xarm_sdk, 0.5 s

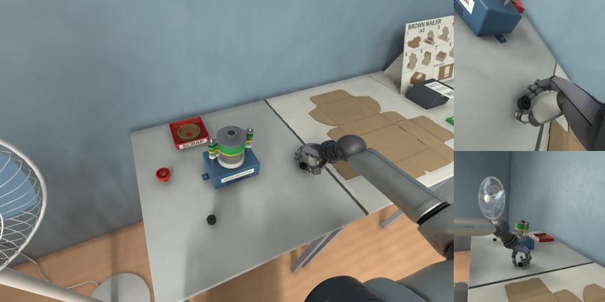R 440 -442 15, 1 0 -100, 100 -1 1, 33, tips 13 17 104, 20 63 105, 5 63 105, -8 34 56. Base. Head -22 48. Camera 123 -33 580, 62 -25 -74, -38 -92 0
arm.set_servo_cartesian([440.1, -442.0, 14.8, 179.6, -0.1, 89.7])
arm.set_gripper_position(353)
arm.move_thumb(12.8, 16.8, 104.2)
arm.move_index(19.8, 62.9, 105.0)
arm.move_middle(5.3, 62.8, 104.7)
arm.move_ring(-8.5, 33.9, 55.9)
base.move(0.0, 0.0, 0.0)
head.move(-22.4, 47.7)

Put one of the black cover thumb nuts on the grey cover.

arm.set_servo_cartesian([440.2, -442.0, 15.0, 179.6, -0.1, 89.7])
arm.set_gripper_position(203)
arm.move_thumb(13.0, 24.1, 104.2)
arm.move_index(19.8, 55.1, 105.0)
arm.move_middle(5.3, 55.1, 104.7)
arm.move_ring(-8.4, 33.9, 56.0)
base.move(-0.1, 0.0, 0.0)
head.move(-22.2, 47.7)
